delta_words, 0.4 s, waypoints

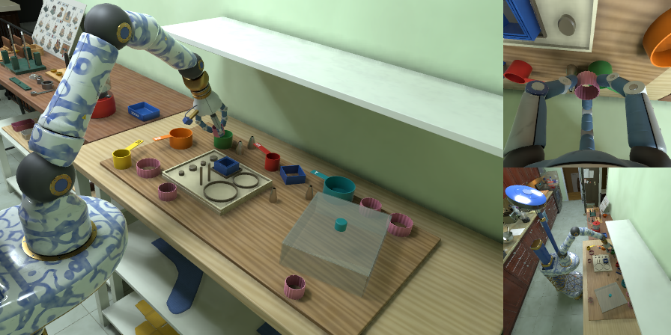R -71 616 1235, 31 91 29, -39 -16 91, 33, tips 0 -25 146, 22 12 146, -21 12 146. Base. Camera 1585, 3 52 85, 100 -6 0

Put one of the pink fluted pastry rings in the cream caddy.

R right 50 down 1 near 88 tipnear 3 ccw 2 tipleft 4 close 15t500508497i490494495m509494496 B500500500
